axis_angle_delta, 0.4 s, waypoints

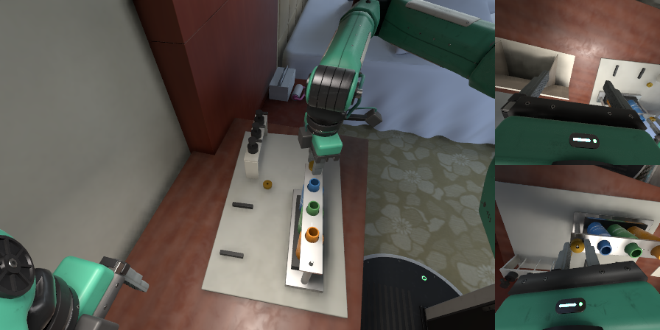R 444 -166 945, 0 0 -100, -35 94 0, 27. L 663 252 1062, 0 0 -100, 0 -100 0, 110. Camera 472 228 1414, 22 -59 -78, -96 -26 -7

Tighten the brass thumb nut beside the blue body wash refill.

right position: 0.0 0.0 0.1; rotation: -0.01 0.00 -1.00 49.8; gripper: 0.0
left position: 0.0 0.0 0.0; rotation: -0.34 -0.94 0.07 0.1
